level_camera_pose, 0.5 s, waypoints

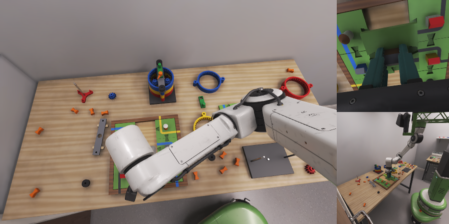R -79 560 77, 0 100 0, -99 0 -12, 22. Base. Head -30 65. Camera 646, 0 91 42, 100 0 0
R480640269500600500401500488022 B500500500 E500500

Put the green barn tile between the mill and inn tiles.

R482645263500600500401500489016 E500499
